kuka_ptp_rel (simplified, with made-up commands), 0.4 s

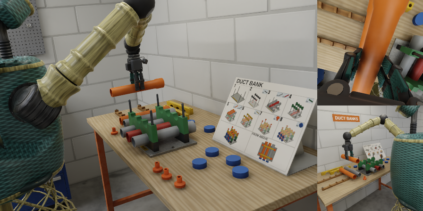R joints 132 18 57 104 127 67 79, 668 55 220, 1 0 -100, -21 -98 0, 47. Torso joints 567. Base. Camera -203 -1313 526, 57 78 -25, 79 -61 -10

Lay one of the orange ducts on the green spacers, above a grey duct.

PTP_REL {A1 6.33, A2 12.11, A3 -2.61, A4 9.73, A5 -1.01, A6 2.64, A7 -2.59}
GRIP(38.0)
